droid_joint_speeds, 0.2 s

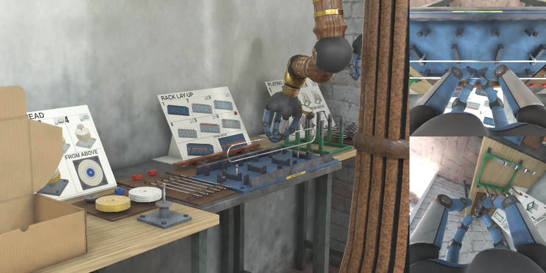R joints 9 -10 7 127 1 -98 -4, 501 -377 1128, 31 -10 -95, 93 -19 32, 44, tips 0 -32 179, 31 0 178, 0 31 178, -31 0 178. L joints -11 -18 -14 105 -19 -72 1, 442 104 929, 33 11 -94, -85 47 -24, 0, tips 0 10 176, 9 -2 176, 3 -7 175, -8 3 175. Torso joints 718. Base. Camera -1326 1398 1353, 85 -48 -19, -49 -87 0

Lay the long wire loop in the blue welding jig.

[0.00, 0.00, 0.00, 0.00, 0.00, 0.00, 0.00, 0.78, 0.000, 0.000, 0.000, 0.000, 0.000, 0.000, 0.000, 0.000, 0.000, 0.000, 0.000, 0.000, 0.01, 0.01, 0.02, -0.15, -0.01, 0.15, 0.03, 1.00, 0.000, -0.027, -0.017, -0.037, 0.001, -0.032, -0.001, 0.038, -0.028, 0.036, 0.001, -0.033, 0.000, 0.000, 0.000, 0.00]
